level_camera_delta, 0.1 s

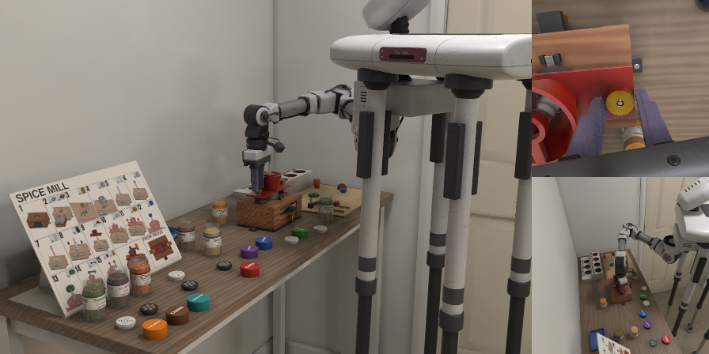R -27 481 1907, 0 100 -1, -38 0 -92, 32. Base. Camera 620, 0 23 97, 100 0 0

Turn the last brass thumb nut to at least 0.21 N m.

R500500500500442500500
